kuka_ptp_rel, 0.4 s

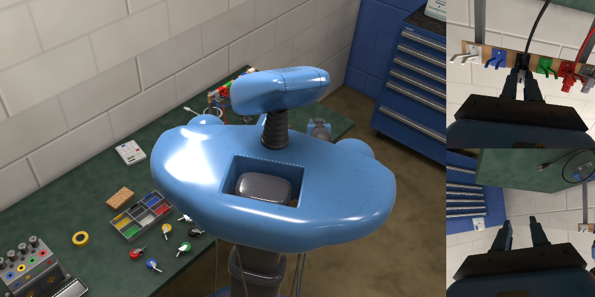R joints -12 13 114 -3 -60 -1, 666 -98 218, 91 15 -39, -19 98 -6, 38. L joints -15 43 74 -74 -82 61, 744 255 322, 49 86 -17, -87 49 0, 19. Torso joints 625. Base. Camera -881 -108 1512, 69 19 -70, 26 -97 -1

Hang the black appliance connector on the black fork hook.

R: PTP_REL {A1 0.00, A2 0.04, A3 -0.07, A4 0.00, A5 0.01, A6 0.00}
L: PTP_REL {A1 0.03, A2 0.01, A3 -0.31, A4 -0.15, A5 0.20, A6 0.28}
L: GRIP(41.9)
